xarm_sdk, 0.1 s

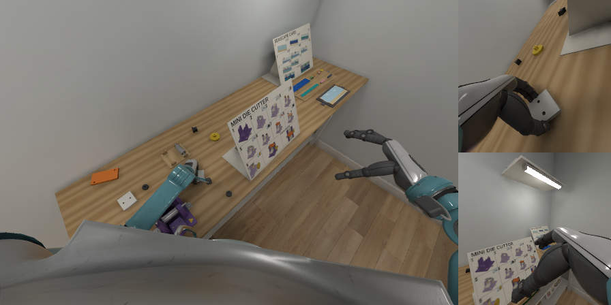R 367 -245 1210, 41 65 -64, 91 -22 35, 96, tips 15 -12 123, 21 106 124, 4 106 125. L 412 215 874, 0 0 -100, -96 -28 0, 53, tips 15 -13 124, 24 -81 125, 7 -81 125. Base. Camera 92 11 1552, 57 9 -82, 15 -99 0
right.set_servo_cartesian([367.4, -245.0, 1209.8, 151.2, -42.7, 96.8])
right.set_gripper_position(850)
right.move_thumb(15.0, -12.0, 123.1)
right.move_index(21.2, 105.6, 124.3)
right.move_middle(4.0, 106.3, 125.3)
left.set_servo_cartesian([412.0, 215.4, 874.3, -179.9, 0.0, -73.5])
left.set_gripper_position(467)
left.move_thumb(15.1, -13.4, 124.2)
left.move_index(23.8, -80.9, 125.3)
left.move_middle(6.8, -81.4, 125.0)
base.move(0.0, 0.0, 0.0)

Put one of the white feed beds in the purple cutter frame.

right.set_servo_cartesian([367.6, -244.9, 1209.8, 151.3, -42.7, 96.8])
left.set_servo_cartesian([413.0, 215.4, 899.3, -179.9, -0.5, -74.0])
left.set_gripper_position(335)
left.move_thumb(16.1, -34.3, 121.1)
left.move_index(22.8, -70.2, 124.3)
left.move_middle(6.6, -71.6, 123.1)
